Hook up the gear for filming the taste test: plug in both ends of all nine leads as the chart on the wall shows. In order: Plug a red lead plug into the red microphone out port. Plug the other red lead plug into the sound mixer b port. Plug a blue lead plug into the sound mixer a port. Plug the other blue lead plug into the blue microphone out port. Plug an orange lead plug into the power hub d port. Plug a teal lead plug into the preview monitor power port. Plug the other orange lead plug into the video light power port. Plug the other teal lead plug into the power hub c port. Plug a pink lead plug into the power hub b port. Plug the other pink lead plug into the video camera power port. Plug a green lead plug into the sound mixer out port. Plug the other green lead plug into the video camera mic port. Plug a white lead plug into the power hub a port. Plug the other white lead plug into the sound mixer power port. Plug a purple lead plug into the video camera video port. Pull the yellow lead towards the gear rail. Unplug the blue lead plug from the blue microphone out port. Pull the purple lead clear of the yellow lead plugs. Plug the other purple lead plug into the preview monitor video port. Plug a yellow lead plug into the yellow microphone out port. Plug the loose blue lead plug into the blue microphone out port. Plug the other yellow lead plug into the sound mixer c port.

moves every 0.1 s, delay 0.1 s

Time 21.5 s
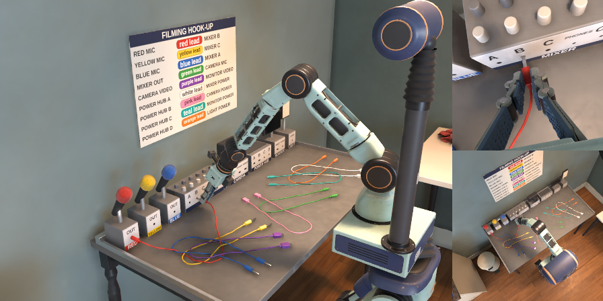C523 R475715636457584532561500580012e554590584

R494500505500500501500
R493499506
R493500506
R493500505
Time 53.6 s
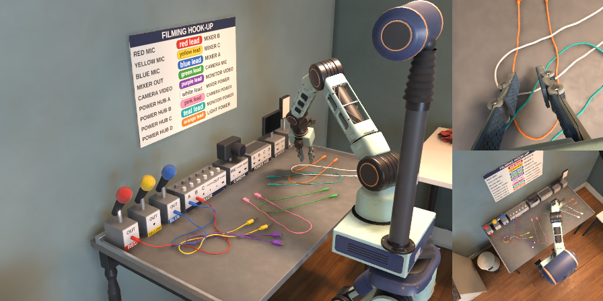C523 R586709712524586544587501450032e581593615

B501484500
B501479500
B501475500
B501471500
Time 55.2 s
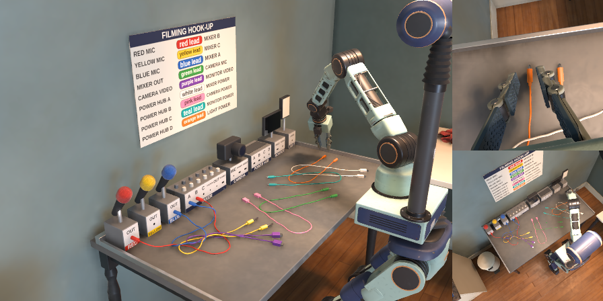C523 R614709752524587544587501450032e609593655

B500494500
hold
hold
hold
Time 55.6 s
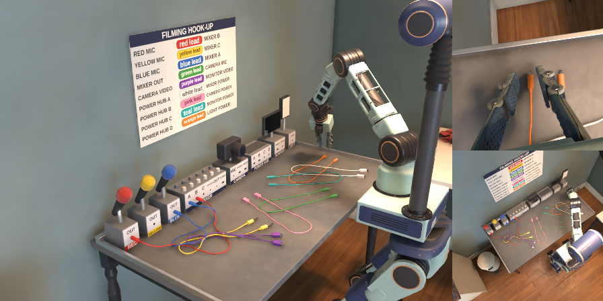C523 R615709753524587544587501450032e609593656

hold
hold
R499502500500502500500
R498505500500505500500
R497512499500509500500
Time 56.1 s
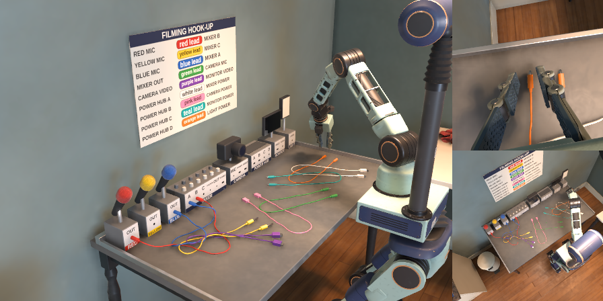C523 R614710753525587543586501449032e608594656

R497518499500512499500
R498523500500511499500
R498525500501508500500
R500520500501504500500
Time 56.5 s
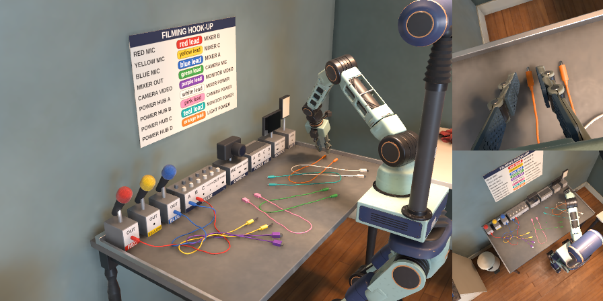C523 R613718753532586539577500436032e601603660

R500514499
R500507500
hold
hold
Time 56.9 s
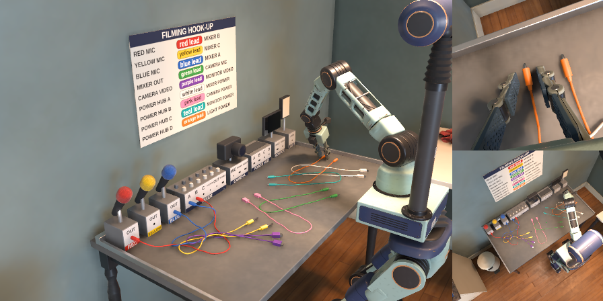C523 R613723752533586539575501434032e600605660

R500501500500500500490
R500501500500500500490
R500501500500500500490
R500501500500500500477
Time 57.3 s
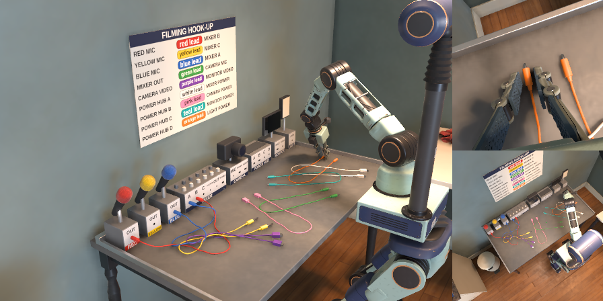C523 R613723752533586539575501434021e600605660

hold
hold
hold
hold
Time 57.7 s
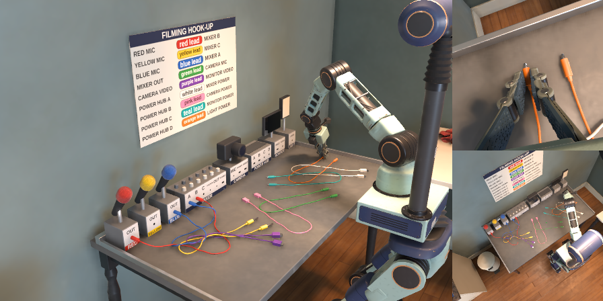C523 R613723752533586539575501434011e600605660

R500496500
R499488500500499500500
R495478498500495500500
R488468496499490501500
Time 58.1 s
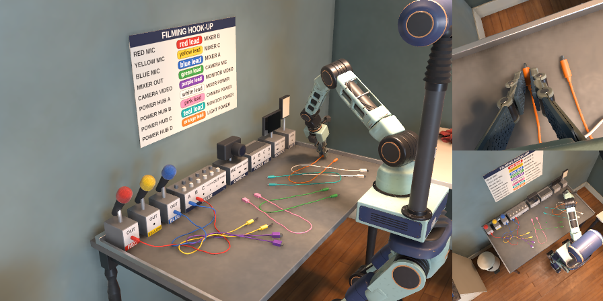C523 R612718752532586540577501437011e601602658

R480466494497483501500
R474471492494477502500
R470480492493473503500
R467487492493471503500
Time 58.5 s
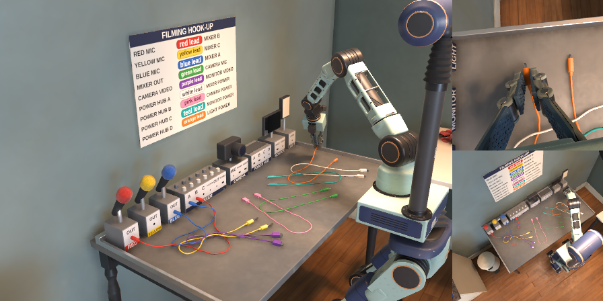C523 R602706749516589542593500464011e611590654

R465493491494470502500
R465497490496470501500
R465499490499469501500
R466501490503469502500
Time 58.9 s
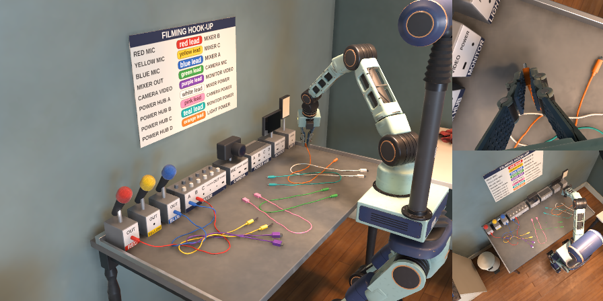C523 R587704745497592540600499509011e620587655

R466502490507469503500
R466504489509470504500
R467508490510471506500
R469513491510472507500
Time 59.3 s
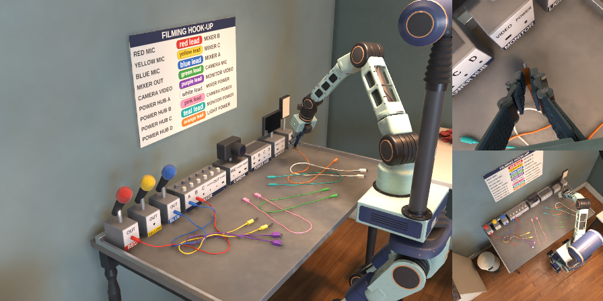C523 R572705741473585545586500552011e627587656

R470517494509473508500
R470520497506477507500
R474519502504484506500
R481514505502491503500
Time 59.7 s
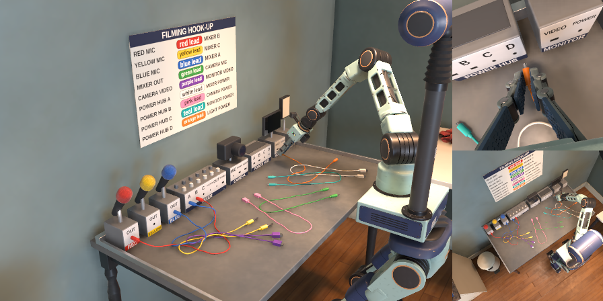C523 R559713740451577541564499577011e637598668

R490509504
hold
R500501501
hold
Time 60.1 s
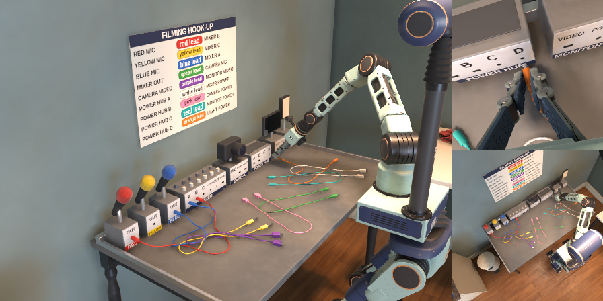C523 R556715741450577540561499579011e638601670

R500500500500500500500
R499500500499500499500
R499500501497499497500
R499499502495499496500e512511508
R499498501494499496500
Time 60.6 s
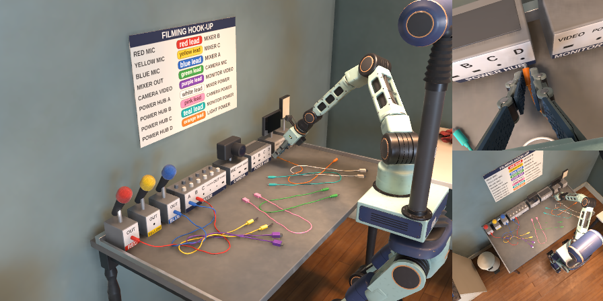C523 R556715741452579537561500580011e640603672

R498498501495499496500
R498499500495498496500
R498499500496499497500
hold
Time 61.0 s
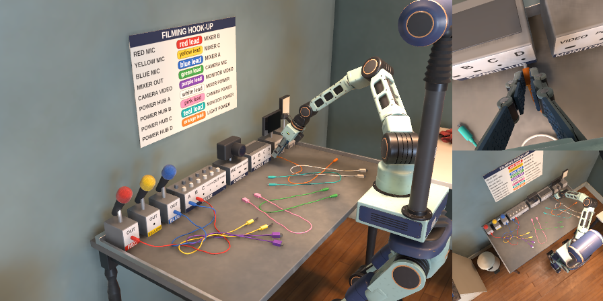C523 R555714741456585530559502581011e642607674

hold
hold
hold
R499500501500500499500
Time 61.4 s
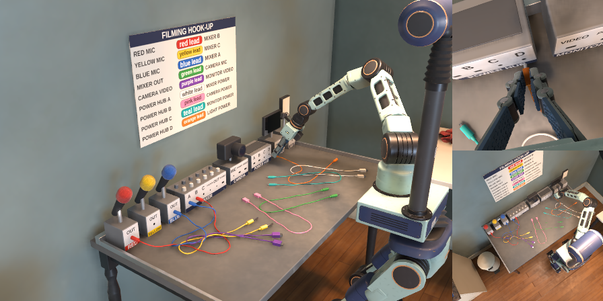C523 R555714741456585529559503580011e642607674

R498500502
R496500503
R496500503
R496500503
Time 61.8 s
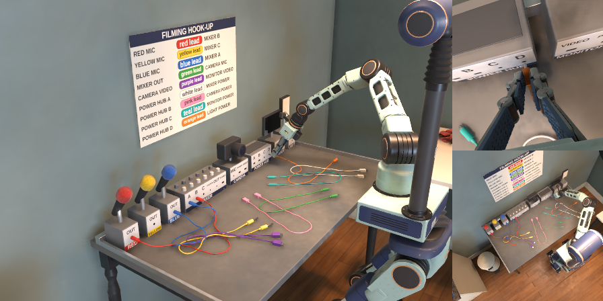C523 R554714743457586529559502580011e640608675

R496500503
R495500504
R494500504
R494500505
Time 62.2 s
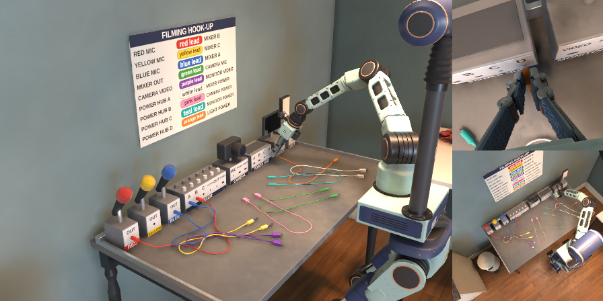C523 R553714743458586529559502580011e639609675

R493500506
R492500506
R490499507
R490499507
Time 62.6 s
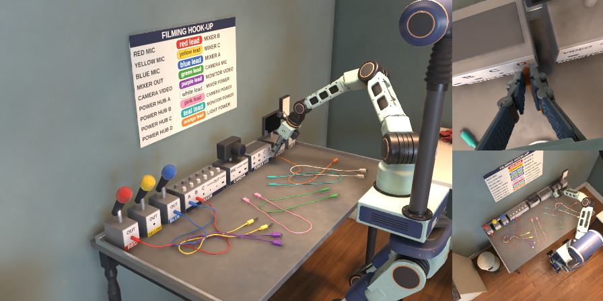C523 R552714744458586528559503580011e638610676

R490499507
hold
R492499506
R494499505
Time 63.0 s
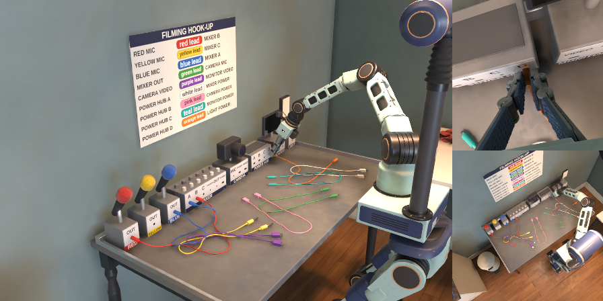C523 R552714744459587528560503580011e638610676

R496499503
R498499502
R499500500
R500500500
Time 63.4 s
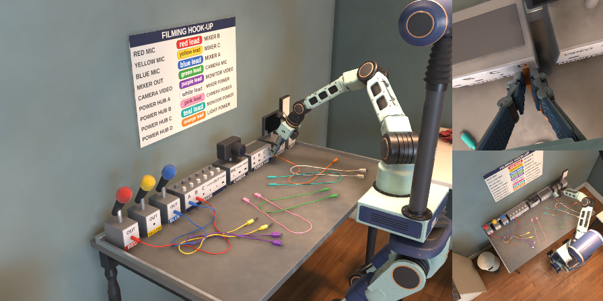C523 R552714744458586529560502580011e638610676

hold
hold
R500499500500499500521
hold
hold
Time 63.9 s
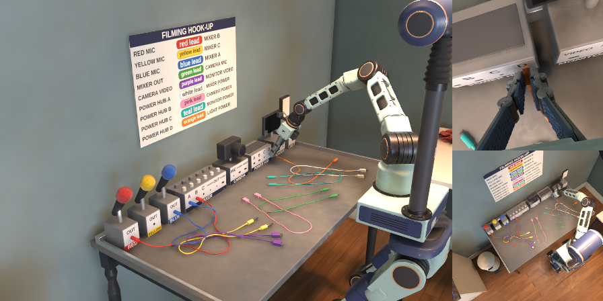C523 R552714744457586529559502581013e639610676

hold
hold
hold
R501499500
R502493498
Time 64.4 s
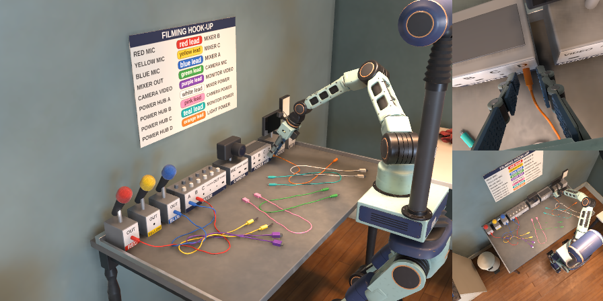C523 R552714744457586529559502581032e639610676

R504485493500499500500
R504476481500494500500
R502474468500487500500
R498483456500481499500
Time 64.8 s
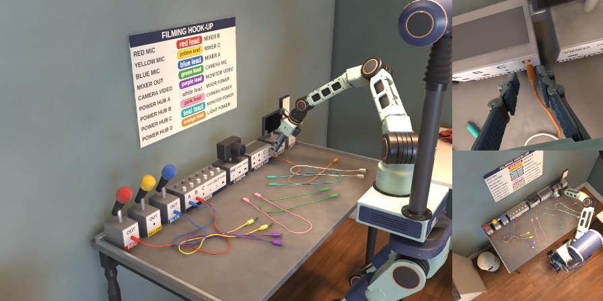C523 R553707738456586526554502584032e645603672

R494494450501478499500
R491500448501476499500e521505501
R492504448500475499500e519511505
R493512453500477500500e512514507
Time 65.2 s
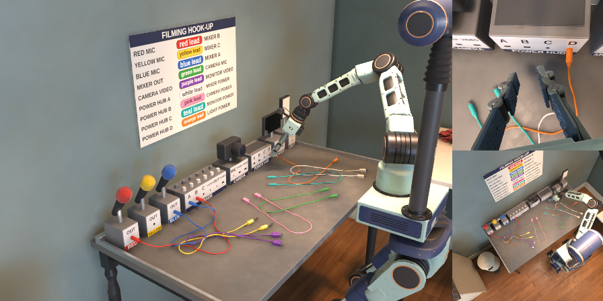C523 R551704717451586513524499597032e653603671

R493518460500481500500e506514508
R496519475500488500500e502514509
R498517488
R500510496499498500500
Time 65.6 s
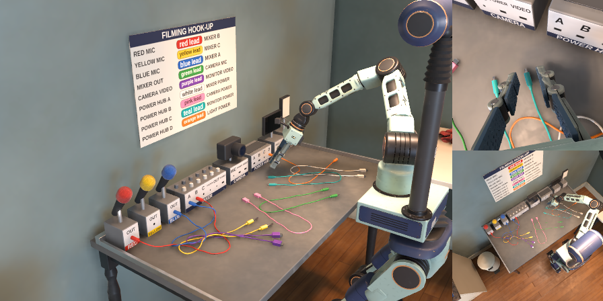C523 R549711703450586502501498600032e654608674

hold
hold
hold
R499504501
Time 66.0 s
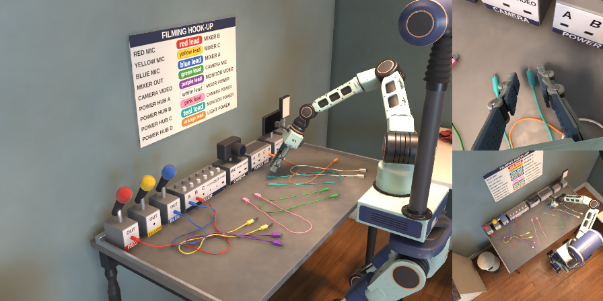C523 R549713702450586501499499600032e654609674

R498510502500499500500
R498518502
R499523501
R500520500
